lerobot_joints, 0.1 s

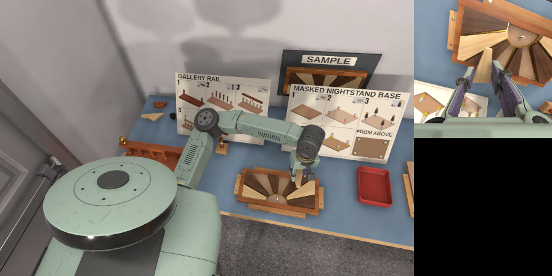R joints 8 104 77 99 76 101 56, 481 -428 94, 5 -1 -100, -23 97 -2, 35. Torso joints 610. Base. Camera -42 -269 1047, 56 19 -81, 17 -98 -12
{"j1.pos": 8.5, "j2.pos": 104.3, "j3.pos": 76.7, "j4.pos": 99.5, "j5.pos": 76.4, "j6.pos": 100.8, "j7.pos": 56.1, "grip.pos": 29, "t1.pos": 610.3, "forward.pos": 0.0, "left.pos": 0.0, "turn_left.pos": 0.0}

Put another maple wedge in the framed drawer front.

{"j1.pos": 2.2, "j2.pos": 104.4, "j3.pos": 76.6, "j4.pos": 108.1, "j5.pos": 74.6, "j6.pos": 98.2, "j7.pos": 68.8, "grip.pos": 0, "t1.pos": 609.1, "forward.pos": -0.1, "left.pos": 0.0, "turn_left.pos": 0.0}
